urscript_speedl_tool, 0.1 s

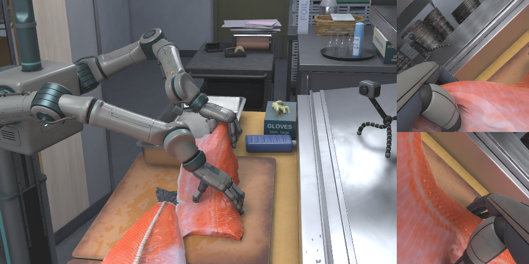R 35 689 1185, -4 100 0, 99 4 -11, 93, tips 15 -8 121, 21 105 116, 4 109 118, -12 113 115, -28 106 95. L 77 588 1368, 25 97 -7, -92 25 29, 8, tips 16 -39 120, 22 -63 123, 4 -59 122, -12 -56 119, -28 -57 108. Camera 1626, -1 37 93, 100 2 0

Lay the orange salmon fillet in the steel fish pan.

speedl(in_tool([0.000, 0.000, 0.000, 0.00, 0.00, 0.00]), a=5) # right
rq_move(28) # right
set_thumb([0.000, 0.000, 0.000]) # right
set_index([-0.001, -0.016, 0.005]) # right
set_middle([0.000, -0.013, 0.009]) # right
set_ring([-0.001, -0.017, 0.008]) # right
set_little([0.000, 0.000, 0.000]) # right
speedl(in_tool([0.000, 0.000, 0.000, 0.00, 0.00, 0.00]), a=5) # left
rq_move(255) # left
set_thumb([0.000, 0.000, 0.000]) # left
set_index([0.000, 0.000, 0.000]) # left
set_middle([0.000, 0.000, 0.000]) # left
set_ring([0.000, 0.000, 0.000]) # left
set_little([0.000, 0.000, 0.000]) # left
